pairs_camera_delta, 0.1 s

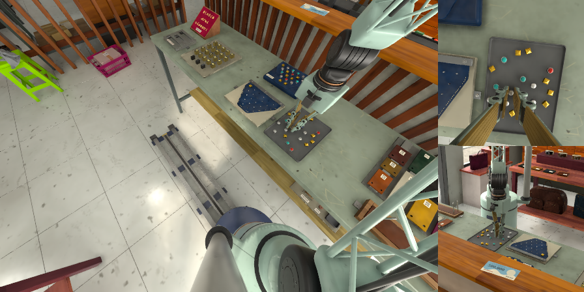R 348 -97 685, 0 45 89, 62 70 -35, 14. Camera 1457, 0 -45 -89

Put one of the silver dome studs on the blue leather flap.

position x=+0 y=-4 z=-9 grip=-14
